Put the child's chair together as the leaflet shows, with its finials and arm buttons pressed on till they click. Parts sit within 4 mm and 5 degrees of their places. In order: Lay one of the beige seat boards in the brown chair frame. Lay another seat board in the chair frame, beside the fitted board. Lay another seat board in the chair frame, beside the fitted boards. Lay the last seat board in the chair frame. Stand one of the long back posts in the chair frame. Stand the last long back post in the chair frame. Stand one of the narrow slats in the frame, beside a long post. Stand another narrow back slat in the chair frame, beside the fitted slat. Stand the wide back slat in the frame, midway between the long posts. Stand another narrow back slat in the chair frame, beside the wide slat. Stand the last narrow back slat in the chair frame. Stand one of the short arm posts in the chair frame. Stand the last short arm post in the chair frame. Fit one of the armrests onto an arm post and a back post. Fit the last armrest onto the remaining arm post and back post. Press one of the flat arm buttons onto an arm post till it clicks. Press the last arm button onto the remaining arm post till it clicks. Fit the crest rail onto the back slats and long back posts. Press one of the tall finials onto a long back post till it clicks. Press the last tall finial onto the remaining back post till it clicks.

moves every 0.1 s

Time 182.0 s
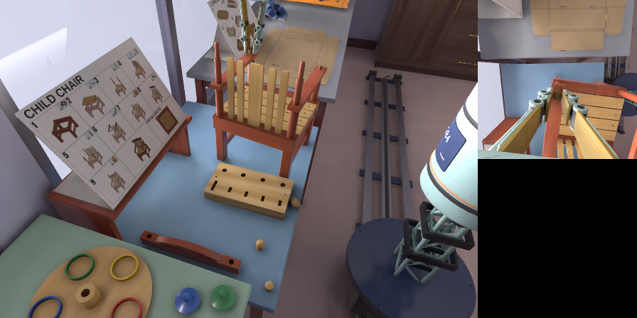C544 R512614515500600500588500453023e573440469

hold
hold
hold
R500503500
R500505500
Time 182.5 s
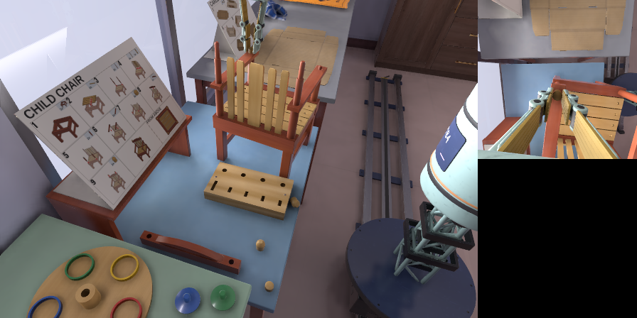C544 R512614515500600500588500453023e573440469

R500504500
R500500500500500500513
hold
hold
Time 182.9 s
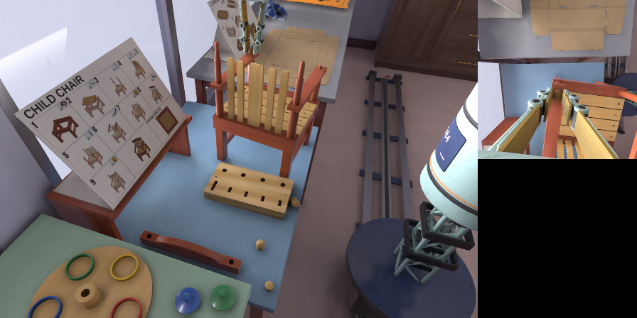C544 R512615515500600500588500453032e573440469

hold
hold
hold
R500492499
R500484495
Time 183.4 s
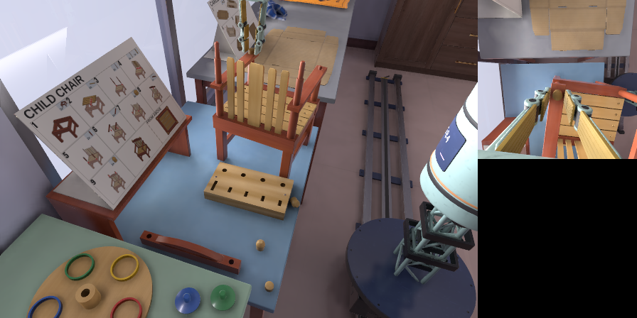C544 R512614515500600500588500453036e573439469

R500476481500502500500
R500475466500503500500
R500474455500503500500
R499475452500503499500
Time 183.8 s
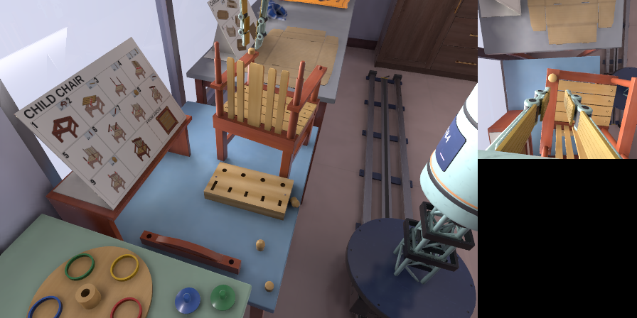C544 R512603502499600501587501450036e577430458

R498477451499503499500
R498478450498503499500
R499479449498503499500
R497481448498503499500
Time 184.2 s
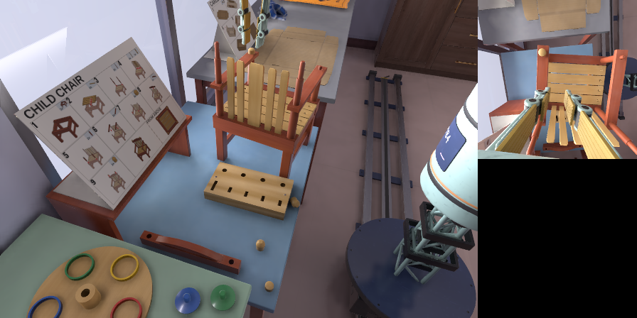C544 R511593481499600501584501446036e581420443

R497484447498503499500
R497486447498503499500
R497489446498504499500
R497493445498505499503
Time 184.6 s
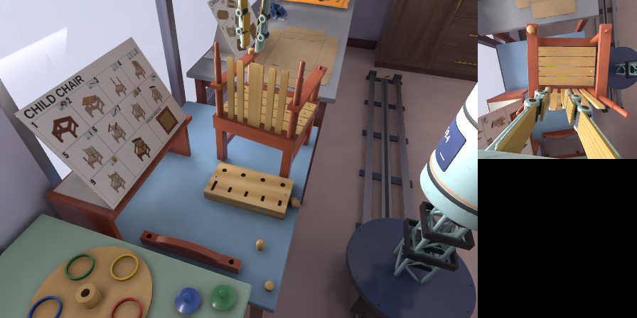C544 R510587458500600502581501442036e583414429

R497499445498505500500
R497505445498505500500
R498512446498506500500
R499520448498506499500
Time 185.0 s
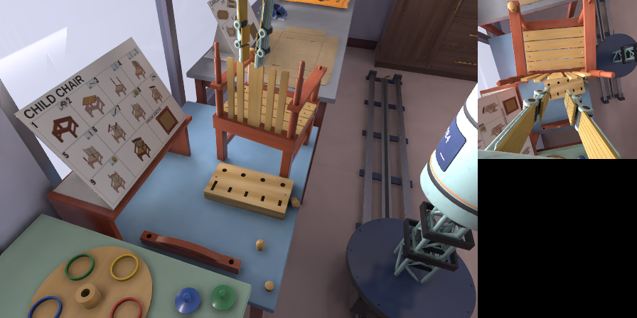C544 R509587437499600502577502436039e582412416

R499527451498505499500
R500531454498505500500
R502535457498505501500
R503537459498504501500
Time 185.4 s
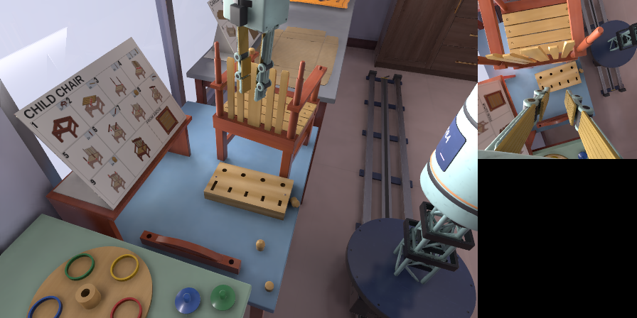C544 R509601415500600502571501429039e573417406

R504539460498503500500
R503540460498503500500
R504541461498503500500
R505541462498503501500
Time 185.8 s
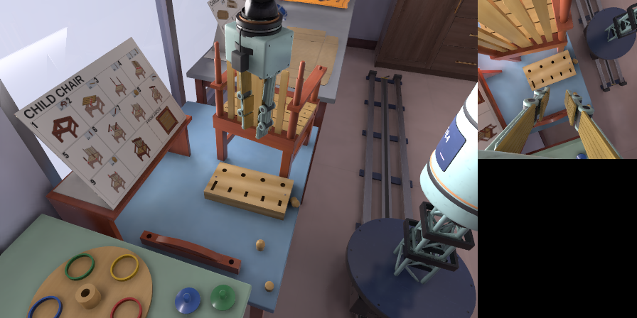C544 R511618398501600502567501426039e561427396

R505541463498502501500
R506541462498502501500
R506541462499502501500
R507541462499502501500
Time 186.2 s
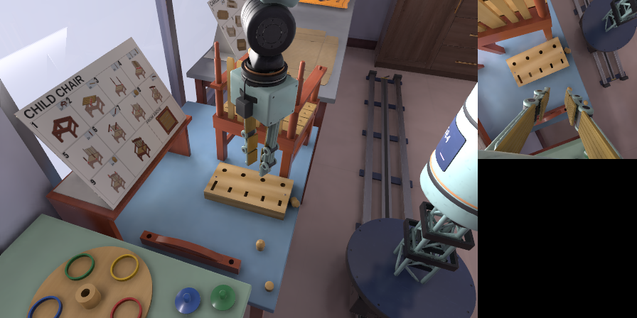C544 R513635382500600501564501424039e550438384

R506541462
R506540462498502500500
R507540462
R507541462499501501500
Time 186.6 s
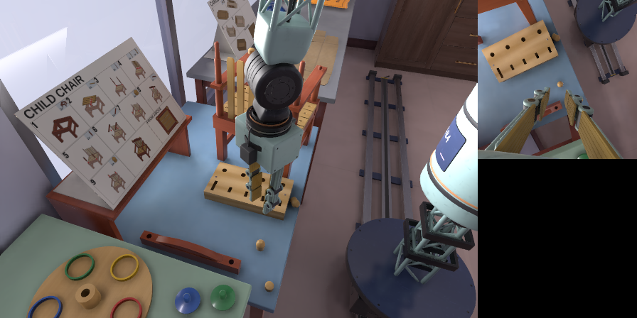C544 R516652365501600501562500422039e541452370

R507541461499501501500
R507540461
R507541462
R508540463499501501500
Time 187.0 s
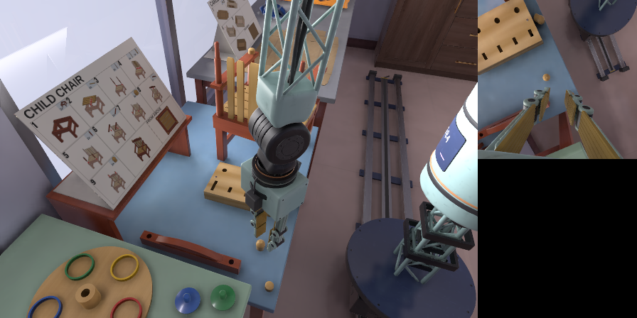C544 R519669349501600501562500421039e535468354

R506538467
R505533472
R503527479
R502522484
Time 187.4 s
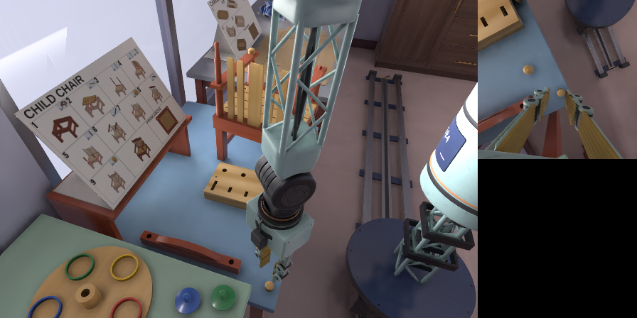C544 R521684337501600500561500421039e532482341

R501517491
R500513495
R499507498
hold
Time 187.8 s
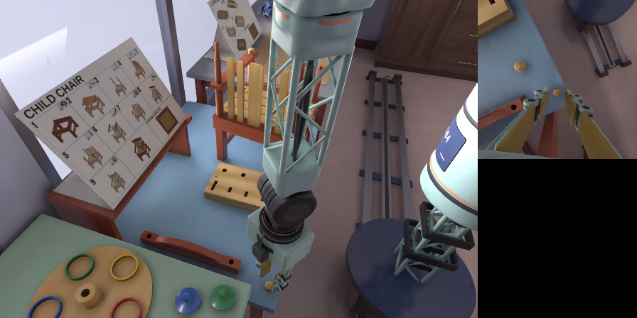C544 R522690334500600500561500421039e531488338

hold
hold
R500506499
R499512499
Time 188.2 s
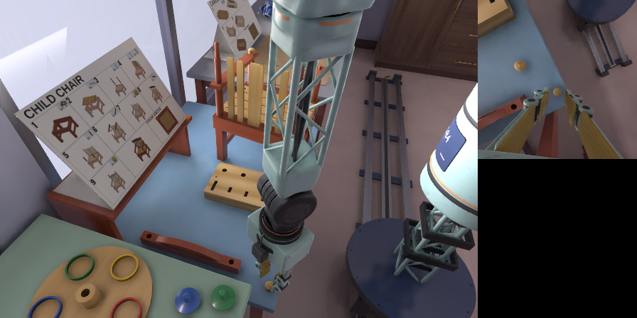C544 R522690334500600500561500421039e530488338

R499517499
R500517500
R500515500
R499511500
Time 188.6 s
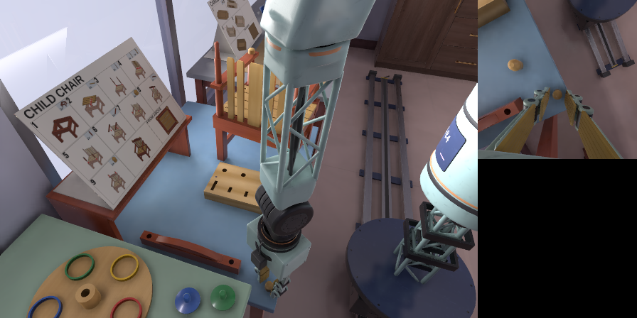C544 R521697334500600500561500421039e528495337

R500505500
hold
hold
R500500500500500500473
